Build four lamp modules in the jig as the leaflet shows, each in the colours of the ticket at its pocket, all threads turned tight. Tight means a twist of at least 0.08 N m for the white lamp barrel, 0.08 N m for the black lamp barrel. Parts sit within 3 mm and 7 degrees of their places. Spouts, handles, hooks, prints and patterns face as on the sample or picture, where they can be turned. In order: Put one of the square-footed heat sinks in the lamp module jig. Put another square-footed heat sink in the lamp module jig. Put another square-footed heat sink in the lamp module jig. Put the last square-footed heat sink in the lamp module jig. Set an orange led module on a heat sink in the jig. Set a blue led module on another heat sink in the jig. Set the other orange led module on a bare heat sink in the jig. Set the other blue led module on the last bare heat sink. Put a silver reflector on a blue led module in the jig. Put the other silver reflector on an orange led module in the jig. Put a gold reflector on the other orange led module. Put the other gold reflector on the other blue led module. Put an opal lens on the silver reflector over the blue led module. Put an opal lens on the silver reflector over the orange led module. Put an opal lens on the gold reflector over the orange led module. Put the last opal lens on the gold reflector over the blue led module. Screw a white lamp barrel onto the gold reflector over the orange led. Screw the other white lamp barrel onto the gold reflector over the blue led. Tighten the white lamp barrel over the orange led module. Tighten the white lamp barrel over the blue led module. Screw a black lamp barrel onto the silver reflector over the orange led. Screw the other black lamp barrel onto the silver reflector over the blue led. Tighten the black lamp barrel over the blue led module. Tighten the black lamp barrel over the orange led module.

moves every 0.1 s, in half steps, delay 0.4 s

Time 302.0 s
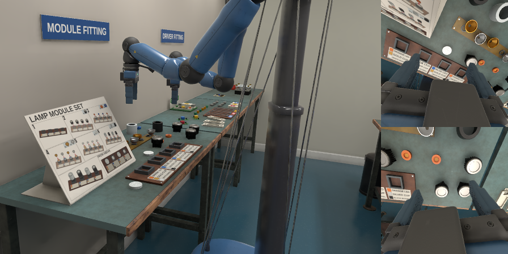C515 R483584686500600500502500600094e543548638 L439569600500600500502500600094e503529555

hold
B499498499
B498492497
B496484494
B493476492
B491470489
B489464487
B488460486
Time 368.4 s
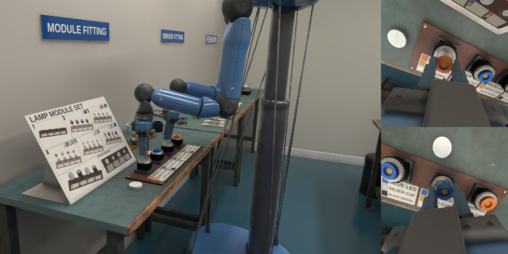C515 R479610606482598497482500598033e547561663 L460610550500600500508500600033e538562563

R501512503 L502512501
R501524503 L502524501
R499526502 L501526503
R500524500 L499524502
R500518500499500502500 L500516500
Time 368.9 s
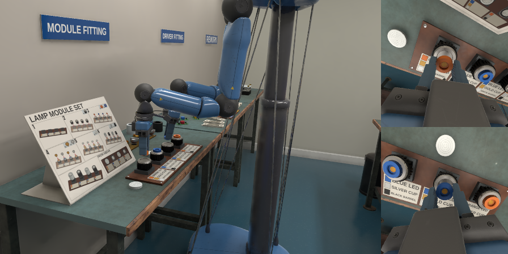C515 R479610605482598497482500598033e547561662 L460610550500600500508500600033e538562563

R500510500499500502516 L500510500500500500516
hold
R500502500
L500504500
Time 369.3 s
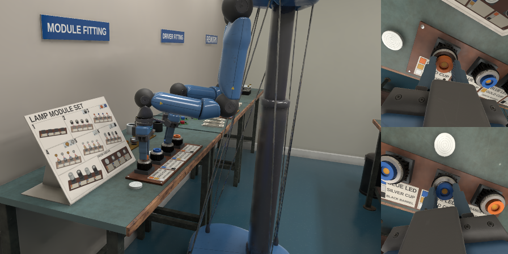C515 R479616606483598497482500598033e547561663 L460616551500600500508500600033e538562563

hold
hold
hold
hold
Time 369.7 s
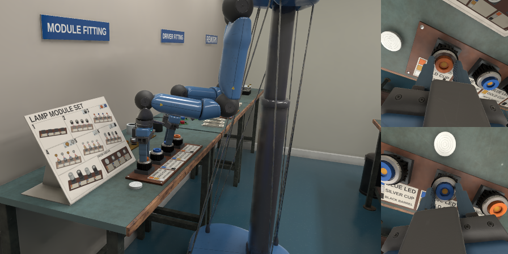C515 R479617606482598497482500598049e547561663 L460617551500600500508500600049e538562563

hold
R500488500501500498500 L500484500500498500500
R501474503 L500468504500494500500
R500464512500500496500 L495462520500486500500
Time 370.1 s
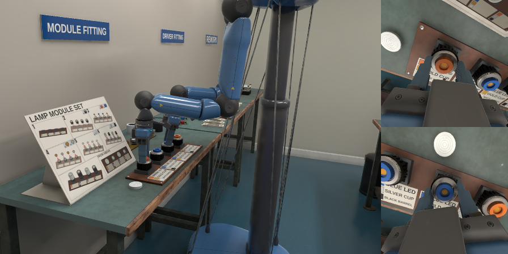C515 R479617606482598496482500598049e547561663 L460617551500600500508500600049e538562563

R500462528501500494513 L489464542500480500513
R497472556501500494500 L479478571500474500500
R494486582501500494500 L473494595500468500500
R494496594502500492500 L471506606500464500500
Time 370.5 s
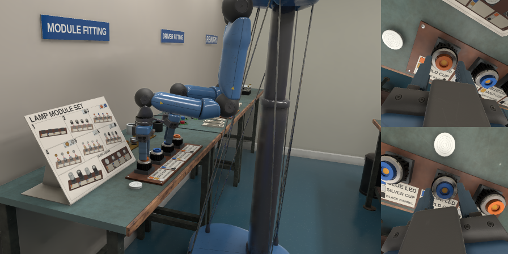C515 R479613606483598497482500598049e547561663 L460613551500600500504500600049e538562563

R495504596502500492500 L472510608502464501500
R494506598502500492500 L470512607502464501500
R494504598502500492500 L471512606502464501500
R495506596502500492500 L471512606502464501500
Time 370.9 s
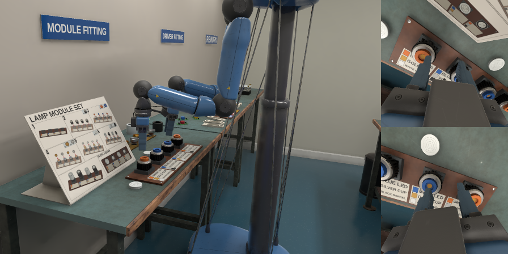C515 R479608620488599497482500598052e551562668 L455609568500600499483501598062e533562565

R492506593502500492500 L470512607502462501500
R495506580503500495500 L470512607501462498500
R496504567503500495500 L470512607501464498500
R496502546 L470510607502466501500
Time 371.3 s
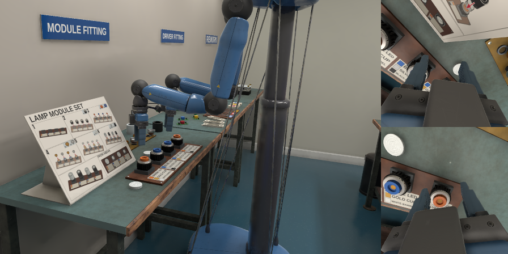C515 R477609641494600498482501598062e555562671 L449612592500600499457500590062e524560570

R498500527 L472510604502466501500
R500500512501500498500 L474510593502470501500
R501500503 L477508579502476501500
L484504555502484501500
